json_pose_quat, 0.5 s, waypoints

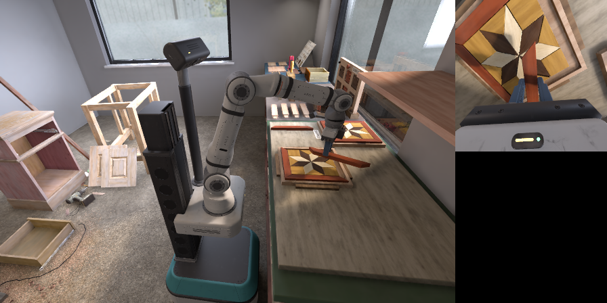R 525 98 110, -1 1 -100, 47 88 0, 26. Base. Camera 247 -730 630, -15 83 -54, 99 14 -5
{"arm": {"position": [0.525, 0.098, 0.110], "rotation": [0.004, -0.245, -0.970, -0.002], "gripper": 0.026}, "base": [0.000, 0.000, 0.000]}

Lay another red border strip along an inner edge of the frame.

{"arm": {"position": [0.451, 0.182, 0.097], "rotation": [0.008, -0.055, -0.998, -0.001], "gripper": 0.001}}
